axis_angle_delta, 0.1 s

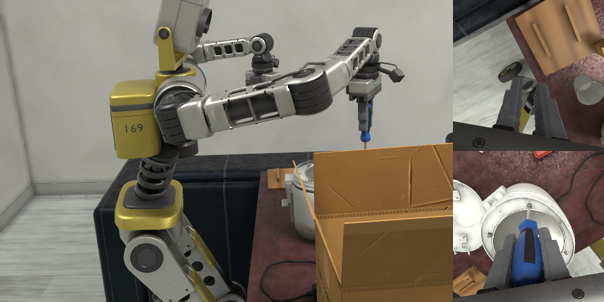R 500 -82 319, 0 0 -100, -52 -85 0, 24. L 290 391 243, -1 0 -100, 69 -73 0, 15. Base. Camera 128 -1618 817, 1 94 -33, 100 -4 -7

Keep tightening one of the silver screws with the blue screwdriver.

right position: -0.3 -0.4 -0.7; rotation: 0.11 -0.12 -0.99 8.9; gripper: 0.0
left position: 0.1 0.0 0.0; rotation: 0.25 0.96 0.11 0.1
